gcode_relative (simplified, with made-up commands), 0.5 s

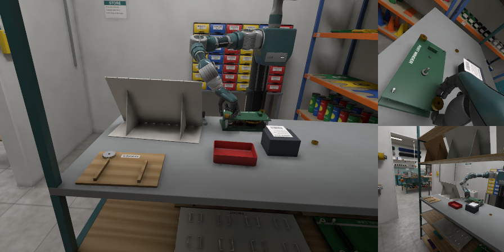R 510 -355 85, -1 -1 -100, 29 96 -2, 34, tips 15 23 124, 23 71 125, 6 71 126, -10 40 66, -22 39 59. Base. Camera 1528 -601 455, -92 5 -39, 5 100 2

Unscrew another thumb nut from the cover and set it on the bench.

G91 G1 X-0.8 Y0.7 Z0.3 A0.7 B0.0 C-34.1 S19.5
M100 (thumb) 0.6 7.2 0.0
M100 (index) 0.0 -7.5 0.0
M100 (middle) 0.0 -7.2 0.0
